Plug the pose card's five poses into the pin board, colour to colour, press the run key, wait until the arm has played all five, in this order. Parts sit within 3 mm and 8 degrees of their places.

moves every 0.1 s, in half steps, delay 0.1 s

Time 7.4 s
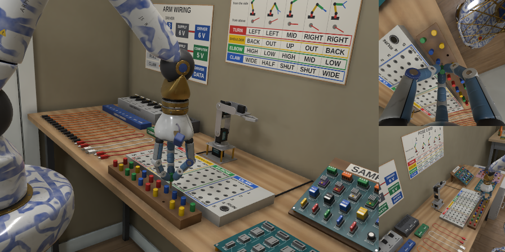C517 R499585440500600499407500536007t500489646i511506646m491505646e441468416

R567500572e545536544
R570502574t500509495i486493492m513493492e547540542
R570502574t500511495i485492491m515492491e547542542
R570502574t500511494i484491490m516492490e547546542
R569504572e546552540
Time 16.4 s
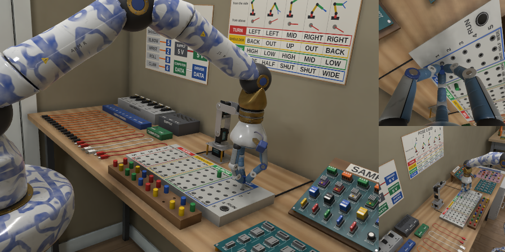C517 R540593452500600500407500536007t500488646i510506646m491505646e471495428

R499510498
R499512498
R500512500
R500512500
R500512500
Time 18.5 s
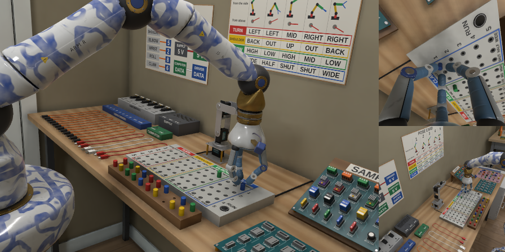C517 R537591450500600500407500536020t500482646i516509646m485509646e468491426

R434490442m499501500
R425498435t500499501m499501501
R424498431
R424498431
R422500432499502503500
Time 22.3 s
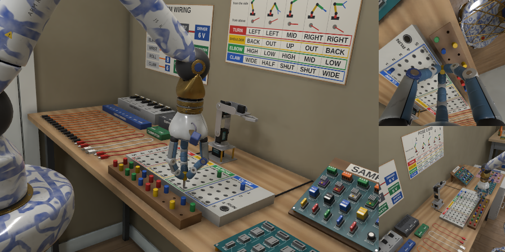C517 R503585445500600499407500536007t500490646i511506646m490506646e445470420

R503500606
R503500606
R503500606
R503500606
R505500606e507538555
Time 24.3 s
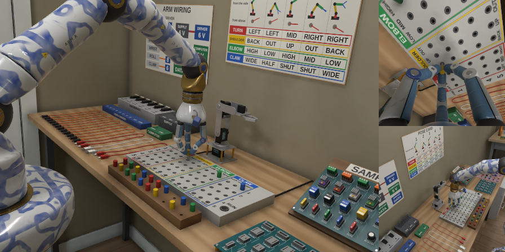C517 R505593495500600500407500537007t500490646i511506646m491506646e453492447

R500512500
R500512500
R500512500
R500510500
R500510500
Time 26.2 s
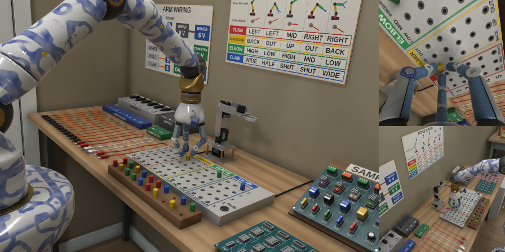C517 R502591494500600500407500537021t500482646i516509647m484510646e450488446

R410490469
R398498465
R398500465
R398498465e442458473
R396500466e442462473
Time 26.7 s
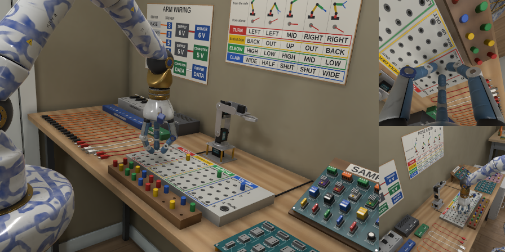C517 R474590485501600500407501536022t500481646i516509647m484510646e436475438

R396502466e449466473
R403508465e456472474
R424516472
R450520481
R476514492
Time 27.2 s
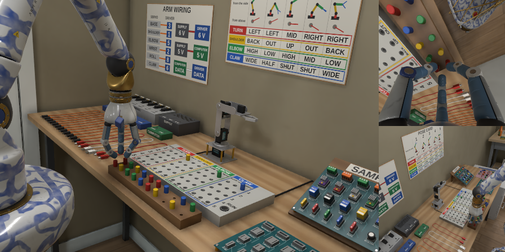C517 R455593479501600500407501536022t500481646i516509647m484510646e426469433

hold
hold
hold
R500514500t500504500i496497500m504497500
R499524498
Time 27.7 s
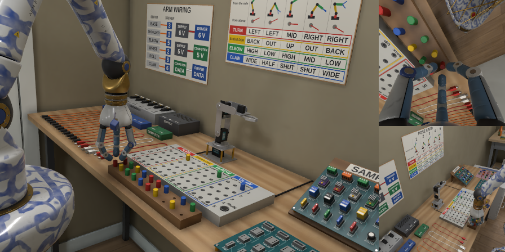C517 R453595479500600499407500536018t500483646i515508647m485509647e426470434

R500522500t500504500i495497500
R500512500t500504500i495498500m504497500
Rt500504500i495498500m504498500
Rt500504500i499500500m504498500
Rt500502499i495497497m503498498
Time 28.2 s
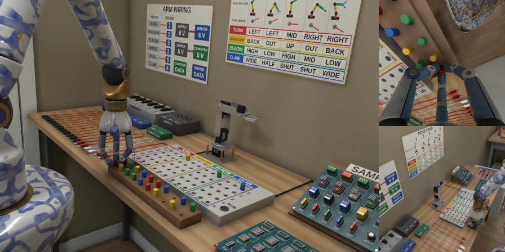C517 R453598478500600500407500536010t500487647i511507648m489506647e427471436

R500498500t500506496i489493493m509494494
R500488500t500508495i486492491m511493492
R500472500i488493493
R500454500m511495494
R503442503
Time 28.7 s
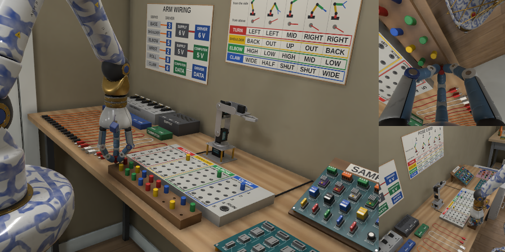C517 R453591479500600500407500536008t500488646i510505646m490505646e426469432

R517452515t500509496i488493493
R533470530t500510495i486492492m513493493
R554486550t500508496i488493493m511494494
R567496562m510495494
R573500566m511494494
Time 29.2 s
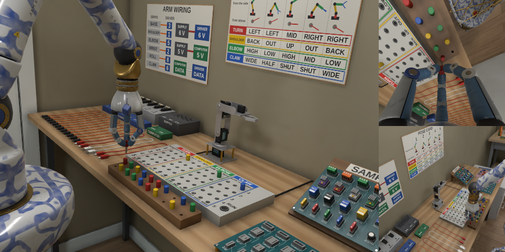C517 R464585488500600499407500536008t500488646i510505646m490505646e429471435

R575500565t500510495i486492492m513493493e535542551
R575500565t500511495i485491491m514492492
R574502568t500512494i484491490m515492491
R574506568
R571512565
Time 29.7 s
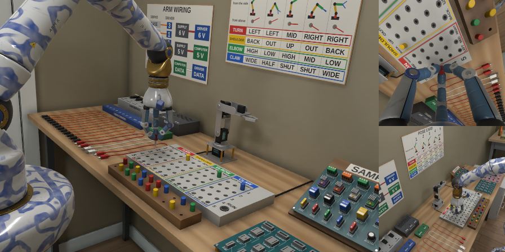C517 R484585505499600499407500537007t500488646i510505646m490505646e440484448

R553528548
R533540530
R514528514
hold
R500500500t500508496i489494494m510495494
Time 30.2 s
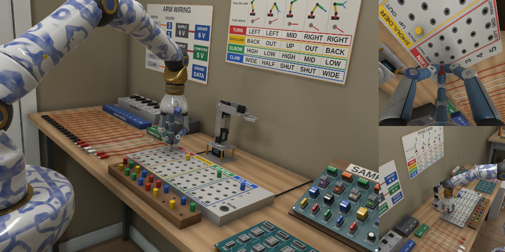C517 R492591512500600499407500537007t500488646i510505646m490505646e446494454

R499500498502498499500
hold
hold
hold
R500502500
hold
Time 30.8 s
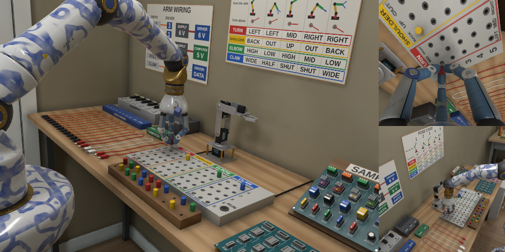C517 R492591512500600500407500536008t500488646i510506646m490506646e446494454

R500506500
R500510500
R500512500
R499512498
R499512498
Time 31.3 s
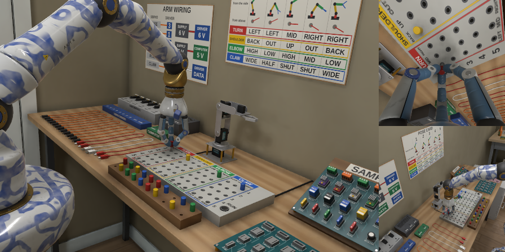C517 R492594512500600500407500536008t500488646i510506646m490506646e447495455

R500512500
R500510500
R500510500
R499512498
hold
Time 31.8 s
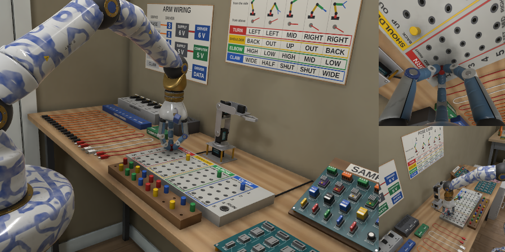C517 R492597512500600500407500536007t500488646i510506646m490506646e447496455

R500502500
Ri488492493m511494494
Ri489493493
Ri488492493
Rt500504498i494496497m506497497
R500500500t500499500i500501500m500501500
R500498500i501501500m499501500
Rt500498500i501501500m498501500
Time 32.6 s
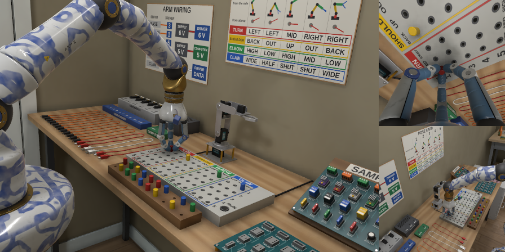C517 R492597512500600500407500536011t500486646i512507647m488507646e447496455

Rt500498500i502501500m498501500
R500498500t500497500i503501500m497501500
R500492500t500497500i504502500m497502500
R500480500t500497500
R493470492m498501500
R480464482
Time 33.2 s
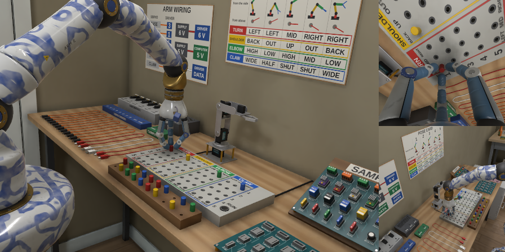C517 R491594511500600500407500536019t500482646i516509647m485509646e446494454

R459470462i501501500
R439484442e456438466
R425496430t500499501
R420498426m499501501
R420502426
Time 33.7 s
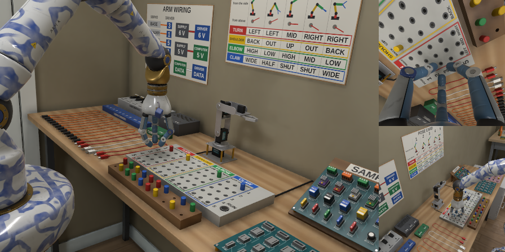C517 R475590497501600501407500536022t500481647i516509647m484509646e436479444

R420506426
R433512438
R452518454
R473518476
R489510489
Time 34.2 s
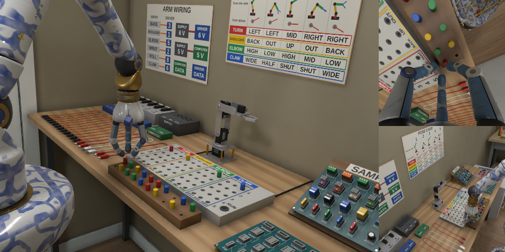C517 R460593484500600500407500536022t500481647i516509647m483510647e429471437

R497502497498502501500
R500500500
hold
Rt500502500i499499500m501499500
R500508500t500506500i495497500m505497500
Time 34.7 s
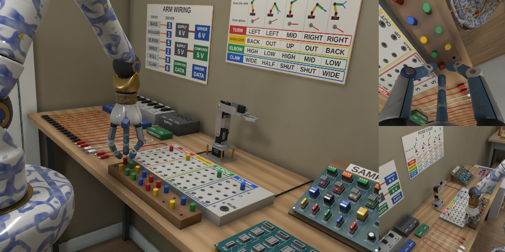C517 R460594484500600500407500536021t500482647i516509647m484509647e429472437

R500520500
R500524500t500506500i495497500m505497500
R500516500t500506499i495497499m506497499
R500508500t500506499i495497499m506497499
Rt500502499i497498499m503498499
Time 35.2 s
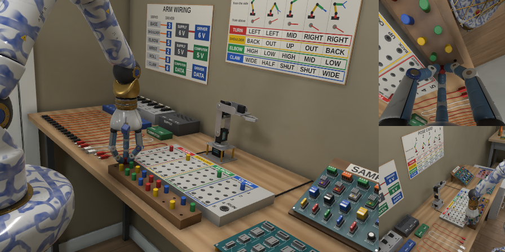C517 R460598484500600500407500536009t500488647i512506647m489506647e431473439

Rt500507496i491495495m508495495
Rt500511493i484491490m514492490
R500492500t500514492i482490488m516491489
R500478500t500513493
R500460500t500509496i487493493m511494494
R500446500i488494493
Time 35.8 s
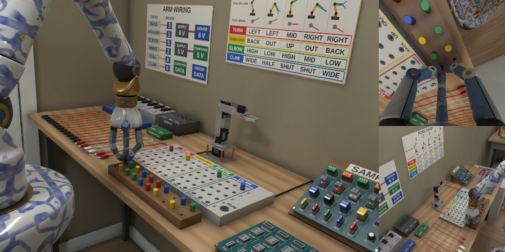C517 R460593484500600500407500536007t500489646i511506647m490505646e429472437

R509446507
R523460521t500510495i486492492m513493493
R541480538t500511494i484491490m515492491e511516522
R555492552t500509496i487493493m512494494
R562498559
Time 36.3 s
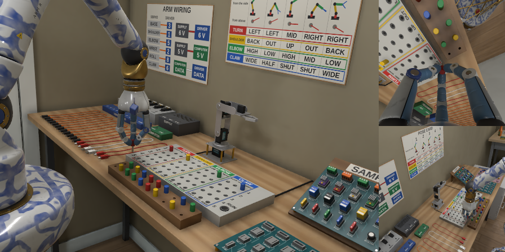C517 R467585490500600499407500536007t500489646i511506647m490505647e430473438

R565500561t500509495i487492492m513494493
R564504559t500511494i485491491m514493491
R562508559t500512494i483490490m516492490
R551520549t500512494i482490489
R534536532
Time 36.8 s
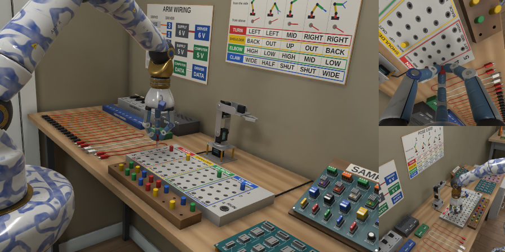C517 R483587505500600499407500537007t500490646i511506647m490506646e441485449

R517534517
R507518506
R501504502502498499500t500510495i485492491m514493492
Rt500508496i487493493m511495494
hold
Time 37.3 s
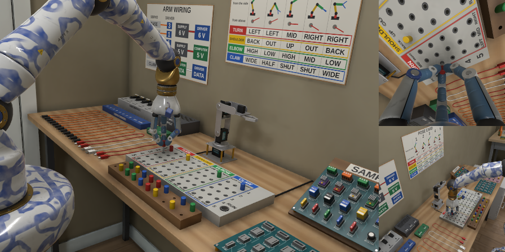C517 R486591507500600500407500536007t500490646i511506647m490506647e443489451

hold
R500502500i487493492
R500506500
R500510500
R500510500
R500512500
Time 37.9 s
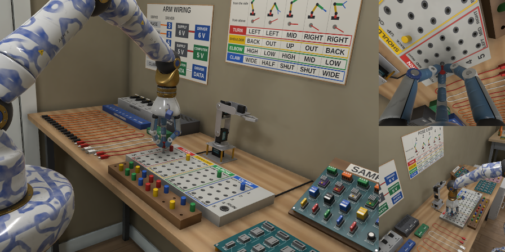C517 R486593508500600500407500536007t500490646i511506647m490506647e443489452

R500512500
R500512500
R500510500
R499510498
R499510498
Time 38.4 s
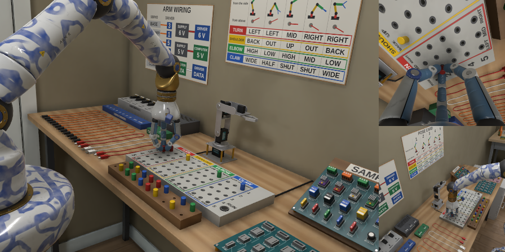C517 R486596507500600500407500536007t500490646i511506647m490506647e444491453

R500510500
hold
R500504500i486493492m512495493
Rt500510495i485492491m514494492
Rt500511494i483491490m516493491
Rt500507496i488494493m510495494
R500502500t500502499i497498499m502499499
R500500500t500499500i501500500m499500500
Rt500498500i501501500m499501500
Rt500498500i502501500m498501500
R500500500t500498500i502501500m498501500
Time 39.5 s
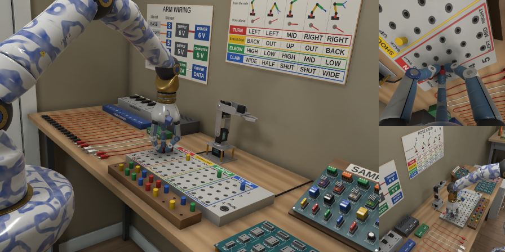C517 R486597507500600500407500536012t500487646i513507647m488507647e444491453

R500496500t500494500i505503500m495503500
R500484500i504502500
R499474496i502502500m497502500
R493466481e483474485
R487466460
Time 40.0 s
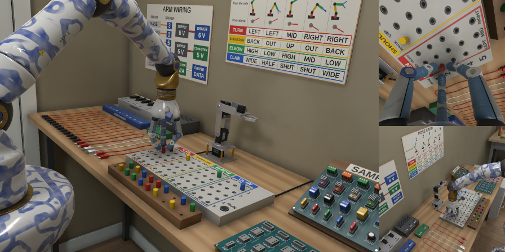C517 R485592505500600500407500536022t500481646i517510647m484509647e443488451

R478478433
R474492411
R470498402
R470498402
R470500402
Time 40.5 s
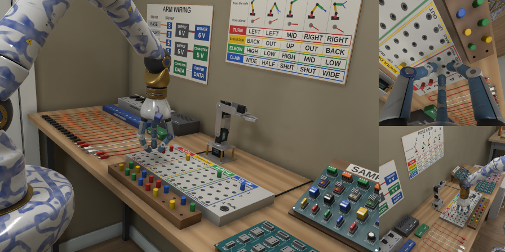C517 R478590484500600501407500536022t500481646i516510647m484509647e437475437

R468500401
R468504401
R471508408498502501500
R479518431
R488520458
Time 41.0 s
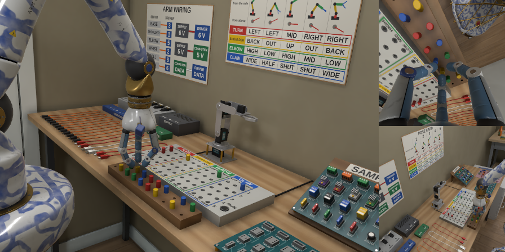C517 R470593460500600501407500536022t500481646i516510647m484509647e432467425

R495512481
hold
R500500500
hold
R500504500t500504500i496497500m503498500
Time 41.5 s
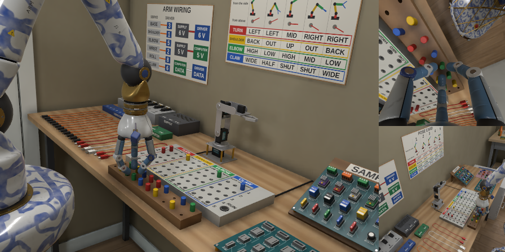C517 R469594459500600500407500536022t500481646i516510647m484509647e432467424

R500514500t500505500i495497500m504497500
R500524500i495497500
R500520500t500505500i495497500m504497500
R500510500t500505500i495497500m505498500
Ri497498499m505498500
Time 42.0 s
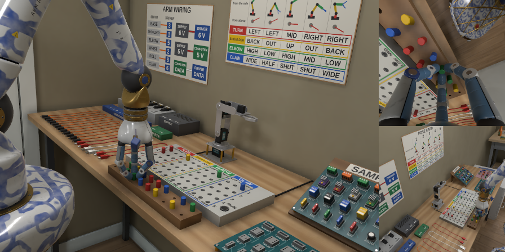C517 R469598459500600500407500536010t500488647i511507648m488506647e435469427

R500502500t500501499i496497498m503499499
Rt500506496i489494493m508495494
R500498500t500511493i483490489m514492490
R500484500t500512494i483490489m515491490
R500468500t500508496i488493493m511494494
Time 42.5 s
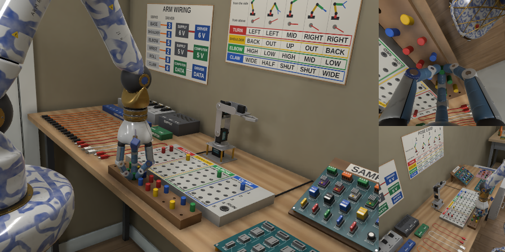C517 R469595459500600500407500536007t500489646i510506647m490505646e434468426

R500450500
R505444502
R523454508t500509496i486492492m512494493
R545472517t500510495i485491491m514493492e508504510
R566488526e525516527
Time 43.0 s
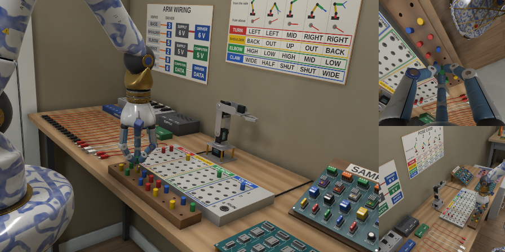C517 R476585461500600500407500536007t500489646i510506647m489505646e431465422

R578498529t500508496i488493493m511494494
R584502529
R585500531i487493493
R583500532t500510495i486492491m513493492
R583502532t500511494i484491490m515492491
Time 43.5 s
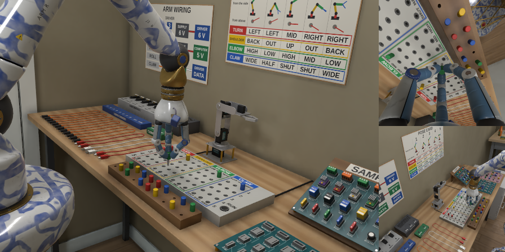C517 R495585468499600499407500536007t500489646i510506647m489505646e443474430

R585506531t500512494i483490489m516492490
R577512528
R555530519
R532538511
R513526506
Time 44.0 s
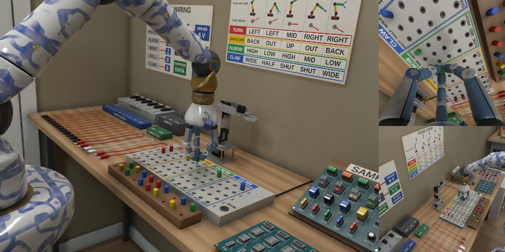C517 R512590474499600499407499537007t500489646i510506647m490505646e455484436

Rt500511494i484490490m515492491
Rt500508496i488493493m511495494
hold
hold
R498502501
R498504501
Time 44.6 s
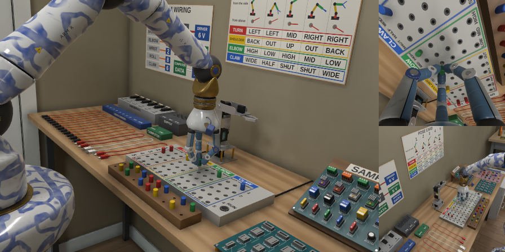C517 R513591474500600500407500537007t500489646i510506647m489506646e455485436

R500508500
R500510500
R500512500
R500512500
R500512500
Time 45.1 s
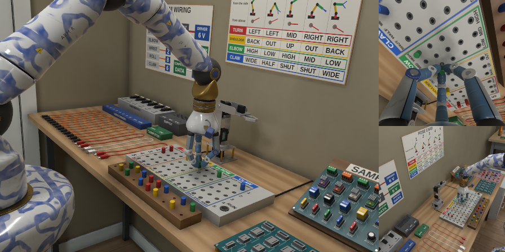C517 R512594474500600500407500537007t500489646i510506647m489506646e456486437

R500510500e499504509
R500510500
R500512500
R500512500
R500508500
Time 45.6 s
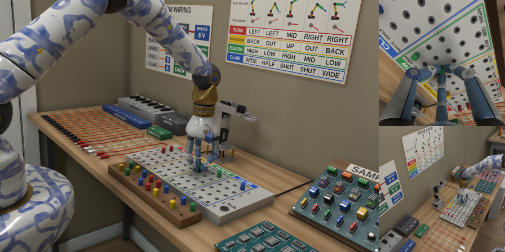C517 R513597474500600500407500537007t500489646i510506647m489506646e457487439

Ri487492492m512494493
Rt500510495i486491491m514493492
Rt500511494i484490490m515493491
Rt500510495i486491491m514493492
R500502500t500504498i494496497m506497497
Rt500499500i500501500m499500500
R500500500t500499500i501501500m499501500
Rt500498500i501501500m498501500
Rt500498500i502501500m498501500
R500498500t500495500i504502500m496502500
R500490500t500495500i505503499m496502500
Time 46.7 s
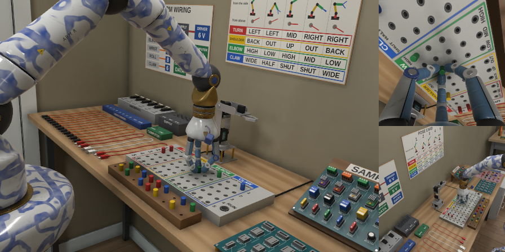C517 R513597474500600500407500537014t500485646i513508647m487507646e457487439

R497478499m497502500
R486468492i502501500
R472464483
R446472467
R423488453
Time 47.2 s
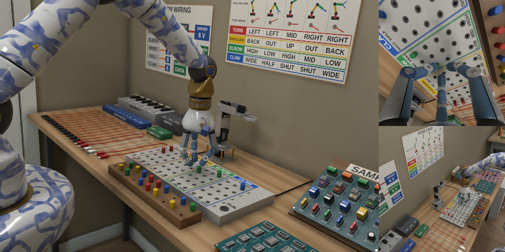C517 R504590469500600500407500537022t500482646i517510647m484509646e451480434

R409496443
R405498443
R403502444
R405508445
R424514455
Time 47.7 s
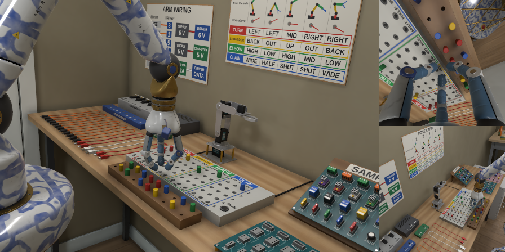C517 R480591455501600500407501536022t500482646i517510647m484509646e437468424

R449520468
R474516484
R489508494
hold
hold
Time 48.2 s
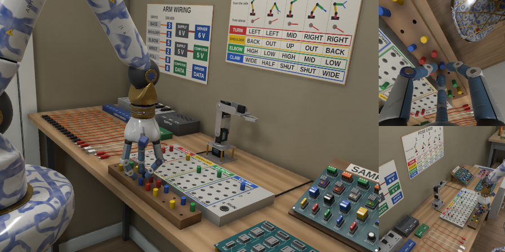C517 R474594452500600500407500536022t500482646i517510647m484509646e435467422

R500512500i499499500m501500500
R500524500t500504500i496497500m504498500
R502522499e508510516
R502514499i495498500m504498500
Rt500504500i495498500m504498500
